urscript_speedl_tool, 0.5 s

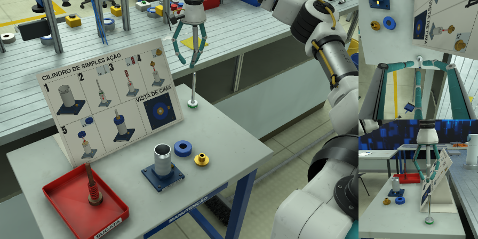R 50 535 944, 0 100 0, -20 0 98, 28, tips 0 -20 199, 18 10 200, -18 10 199. Camera 742, 2 64 77, 100 -2 0

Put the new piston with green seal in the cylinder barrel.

speedl(in_tool([-0.016, 0.018, 0.048, 0.00, 0.00, 0.06]), a=5)
rq_move(214)
set_thumb([0.000, 0.000, 0.000])
set_index([0.000, 0.000, 0.000])
set_middle([0.000, 0.000, 0.000])
